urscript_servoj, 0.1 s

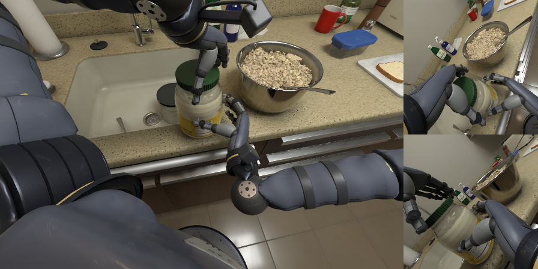R joints 87 3 -117 125 -20 -85 -168, 387 188 1009, 21 97 -10, 97 -20 10, 92, tips 15 -9 124, 21 98 125, 4 96 125, -13 105 122, -28 90 108. L joints 140 60 -108 140 -91 85 -95, 388 199 1093, 0 -1 -100, -99 -12 1, 96, tips 15 22 118, 20 -116 119, 3 -116 120, -12 -117 116, -30 -113 96. Torso joints 645. Camera 111 39 1345, 48 32 -82, 55 -83 0
servoj([1.5139, 0.0550, -2.0465, 2.1830, -0.3443, -1.4878, -2.9343]) # right
rq_move(11) # right
set_thumb([0.015, -0.009, 0.124]) # right
set_index([0.021, 0.098, 0.125]) # right
set_middle([0.004, 0.096, 0.125]) # right
set_ring([-0.013, 0.105, 0.122]) # right
set_little([-0.028, 0.090, 0.108]) # right
servoj([2.4489, 1.0439, -1.8817, 2.4436, -1.5842, 1.4759, -1.6613]) # left
rq_move(0) # left
set_thumb([0.015, 0.022, 0.118]) # left
set_index([0.020, -0.116, 0.119]) # left
set_middle([0.003, -0.116, 0.120]) # left
set_ring([-0.012, -0.117, 0.116]) # left
set_little([-0.030, -0.113, 0.096]) # left
set_torso([0.645])

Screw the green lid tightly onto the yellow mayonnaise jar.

servoj([1.5157, 0.0524, -2.0464, 2.1830, -0.3480, -1.4827, -2.9350]) # right
rq_move(0) # right
set_thumb([0.015, -0.010, 0.124]) # right
set_index([0.021, 0.105, 0.125]) # right
set_middle([0.004, 0.107, 0.125]) # right
set_little([-0.028, 0.100, 0.104]) # right
servoj([2.4479, 1.0481, -1.8823, 2.4455, -1.5826, 1.4747, -1.6658]) # left
set_thumb([0.015, 0.023, 0.117]) # left
set_index([0.021, -0.117, 0.118]) # left
set_middle([0.003, -0.117, 0.119]) # left
set_ring([-0.012, -0.118, 0.115]) # left
set_little([-0.028, -0.114, 0.095]) # left
